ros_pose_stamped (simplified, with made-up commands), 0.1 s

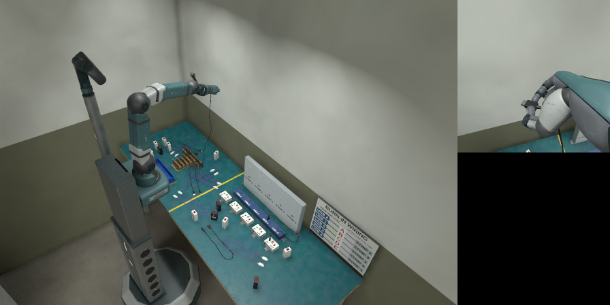R 619 149 642, 40 62 -67, 83 -56 -2, 4, tips 19 33 107, 18 59 109, 6 45 62. Base. Camera -431 -1198 1617, 51 57 -65, 75 -66 1
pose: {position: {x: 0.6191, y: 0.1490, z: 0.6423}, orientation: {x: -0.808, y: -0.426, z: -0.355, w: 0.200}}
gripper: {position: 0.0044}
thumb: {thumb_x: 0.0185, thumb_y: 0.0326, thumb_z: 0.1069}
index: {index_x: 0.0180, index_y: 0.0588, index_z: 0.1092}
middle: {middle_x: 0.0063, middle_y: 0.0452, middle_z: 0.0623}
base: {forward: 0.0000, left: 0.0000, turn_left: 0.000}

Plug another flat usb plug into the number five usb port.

pose: {position: {x: 0.6191, y: 0.1490, z: 0.6423}, orientation: {x: -0.808, y: -0.426, z: -0.354, w: 0.201}}
gripper: {position: 0.0000}
thumb: {thumb_x: 0.0195, thumb_y: 0.0459, thumb_z: 0.0998}
index: {index_x: 0.0215, index_y: 0.0437, index_z: 0.0993}
middle: {middle_x: 0.0063, middle_y: 0.0452, middle_z: 0.0624}
